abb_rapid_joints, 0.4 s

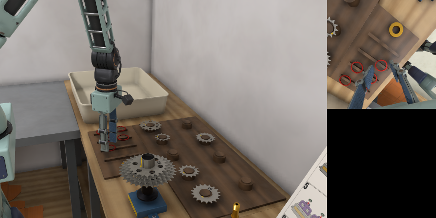R joints -5 35 22 128 -34 23 94, 368 156 46, 0 0 -100, -63 -78 0, 52. Torso joints 436. Base. Camera 171 -753 574, 36 84 -41, 93 -38 3
MoveAbsJ [-4.8,34.9,22.4,127.9,-34.0,22.8,94.0], vmax, fine, tool0;
g_MoveTo 52.1;
Set_torso [435.6];
Set_base [0.0,0.0,0.0];

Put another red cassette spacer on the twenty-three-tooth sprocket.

MoveAbsJ [-6.2,36.2,20.8,127.7,-34.9,21.3,94.9], vmax, fine, tool0;
g_MoveTo 49.5;
Set_base [0.0,-0.1,0.0];
